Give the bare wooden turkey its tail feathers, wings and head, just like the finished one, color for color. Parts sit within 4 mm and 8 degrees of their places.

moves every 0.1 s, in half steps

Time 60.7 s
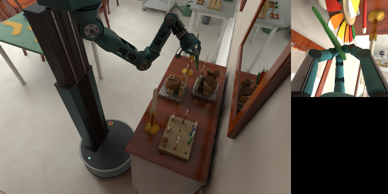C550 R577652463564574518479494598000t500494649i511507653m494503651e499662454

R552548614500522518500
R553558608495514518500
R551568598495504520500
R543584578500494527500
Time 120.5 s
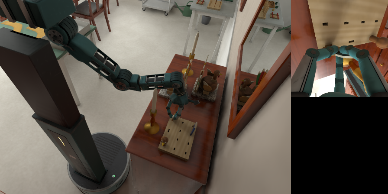C550 R545709392486592464423467445006t500489651i507504652m488507653e475661414

R500476500t500525484i469482472m534480472
R500468500t500524483i468482469m536479468
R500464500
R499456502502500501500t500521485i469482471m535480469
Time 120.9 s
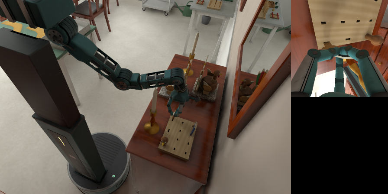C550 R545702392487592464423467444000t500494649i505503650m489507652e476660414

R495444509503498504500
R490426529510492507500
R486410554520486510500
R488404577528480507500
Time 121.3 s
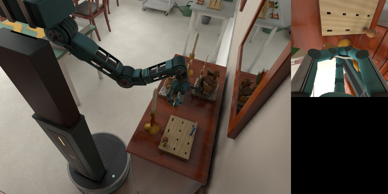C550 R543686400485595472429470436000t500494649i505503650m489507652e480656414

R491408594533474506500
R499424609530470502500
R509438619526466497500
R515456631519458494500
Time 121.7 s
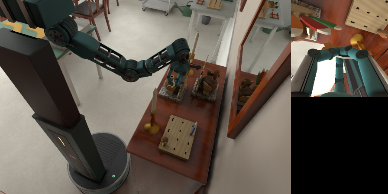C550 R544671423490599488446485417000t500494649i505503650m489507652e485650418

R515470633511448492500
R517488634501438489500
R521500632494428486500
R524514620488424483500
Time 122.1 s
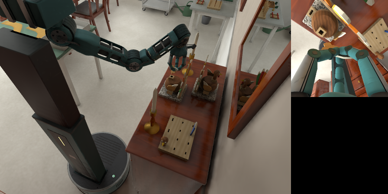C550 R548670451504599485488486402000t500494649i505503650m489507652e488645432

R528524608485422481500
R534542593484420478500
R538556580485422477500
R541570561488432478500
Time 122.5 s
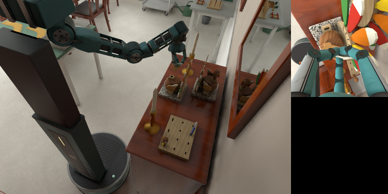C550 R556679469528594483539473412000t500494649i505503650m489507652e487642444

R537576541493448483500
R524566519496470489500
R511548505
R502524501
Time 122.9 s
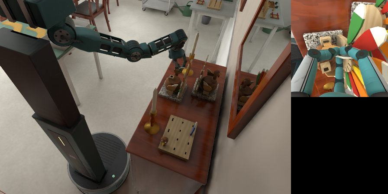C550 R561691473537592486552468421000t500494649i505503650m489507652e487642447

hold
hold
hold
R502506496
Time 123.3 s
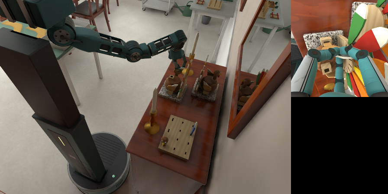C550 R561692474537592487552468421000t500494649i505503650m489507652e486642447

R503510495
R503512495
R501512498
R500514500
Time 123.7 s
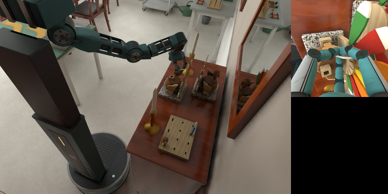C550 R561694473537592487552468421000t500494649i505503650m489507652e487642446

R498512499
R498508499
R500502500
hold
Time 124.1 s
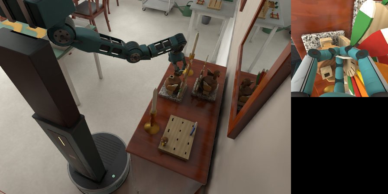C550 R561696473537592487552468421000t500494649i505503650m489507652e486643446

hold
hold
R501510503
R500522504
R500524504
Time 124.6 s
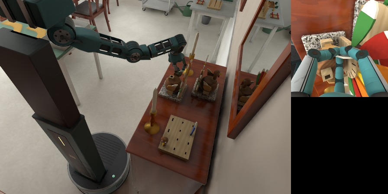C550 R561698473537592487552468421000t500494649i505503650m489507652e486642447

R502518505
hold
R501502503
hold
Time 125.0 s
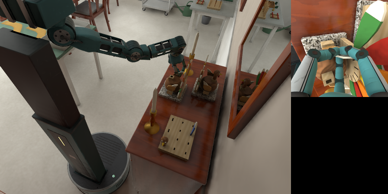C550 R561700473537592486552468421000t500494649i505503650m489507652e487642447

hold
R500502500t500511493i483490487m520488487
R500504500t500501500i499500500m501500500
Rt500499500i501500500m499500500
Rt500498500i501501500m499500500
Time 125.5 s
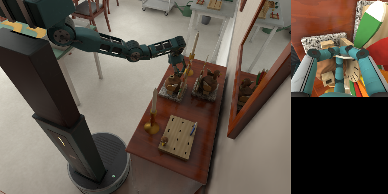C550 R561700474537592487552468421005t500492650i507504651m486508653e487642447

Rt500498499i501501499m500500499
Rt500498499i502501499m499501499
Rt500491501i509505500m495503499
Rt500489503i512507502m494503500
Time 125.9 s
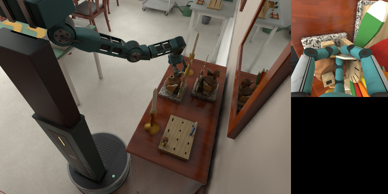C550 R561701474537592487552468421015t500486650i512507651m484509652e487642447

Rt500492503i509505502m497502500
Ri504502501
Rt500499501m498501501
R500498500
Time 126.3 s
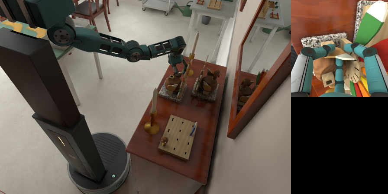C550 R561701474537592487552468421024t500480652i518510652m483510652e487642447

R497484501
R495468502m498501501
R492462503m500500501
R492466503m501500500
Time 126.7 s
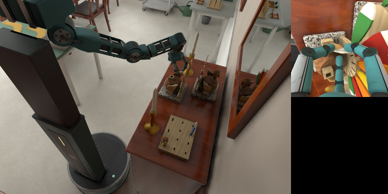C550 R560695474537592487552468421026t500480652i518510652m481511653e486643447

R496478503
hold
hold
R501500498
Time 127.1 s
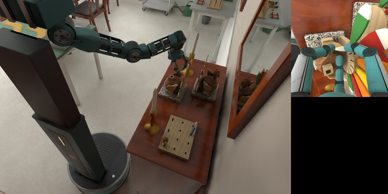C550 R560693474537592487552468421025t500480652i518510652m482511653e486643447

R498496499499502502500t500497500i503501500m498501500
R490480497497506510500t500491500i507504500m493504500
R478456495496512521500t500486500i512507500m488507500
R464428486496524534500t500483500i515509500m485509500
